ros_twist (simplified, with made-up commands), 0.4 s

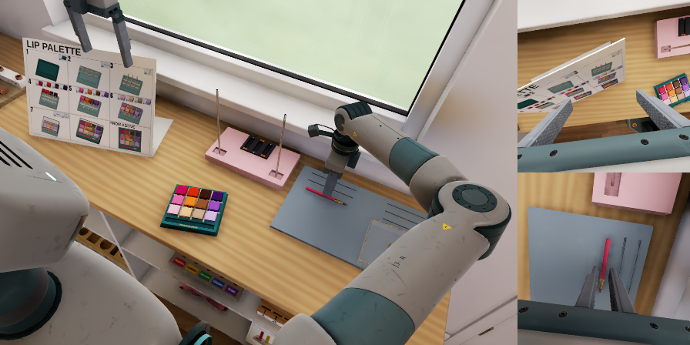R 698 -189 53, 0 0 -100, 100 0 0, 20. L 605 458 317, 0 0 -100, 0 -100 0, 128. Base. Camera 42 -243 813, 60 26 -76, 45 -89 6

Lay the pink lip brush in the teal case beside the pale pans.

right_twist: {linear: {x: 0.002, y: 0.004, z: -0.062}, angular: {x: 0.00, y: 0.00, z: 0.00}}
right_gripper: {position: 0.020}
left_twist: {linear: {x: 0.000, y: 0.000, z: 0.000}, angular: {x: 0.00, y: 0.00, z: 0.00}}
left_gripper: {position: 0.128}
cmd_vel: {linear: {x: 0.000, y: 0.000}, angular: {z: 0.000}}
